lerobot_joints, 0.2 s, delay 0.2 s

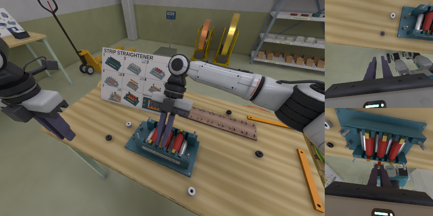R joints 83 10 -86 74 116 -95 -96, 369 33 121, -53 18 -83, -31 -95 -1, 10. L joints 112 79 -100 128 101 -97 -135, 332 329 178, 0 0 -100, -7 -100 0, 18. Torso joints 346. Base. Camera 150 8 516, 70 7 -72, 10 -100 0
{"right_j1.pos": 82.9, "right_j2.pos": 9.8, "right_j3.pos": -85.8, "right_j4.pos": 74.2, "right_j5.pos": 116.3, "right_j6.pos": -94.8, "right_j7.pos": -96.2, "right_grip.pos": 8, "left_j1.pos": 112.0, "left_j2.pos": 79.2, "left_j3.pos": -99.5, "left_j4.pos": 128.1, "left_j5.pos": 100.9, "left_j6.pos": -96.9, "left_j7.pos": -134.6, "left_grip.pos": 14, "t1.pos": 345.9, "forward.pos": 0.0, "left.pos": 0.0, "turn_left.pos": 0.0}

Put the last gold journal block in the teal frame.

{"right_j1.pos": 81.9, "right_j2.pos": 9.8, "right_j3.pos": -86.2, "right_j4.pos": 73.8, "right_j5.pos": 115.5, "right_j6.pos": -94.4, "right_j7.pos": -96.9, "right_grip.pos": 0, "left_j1.pos": 112.0, "left_j2.pos": 79.2, "left_j3.pos": -99.5, "left_j4.pos": 128.2, "left_j5.pos": 100.9, "left_j6.pos": -96.8, "left_j7.pos": -134.6, "left_grip.pos": 14, "t1.pos": 345.9, "forward.pos": -0.2, "left.pos": -0.1, "turn_left.pos": 0.0}
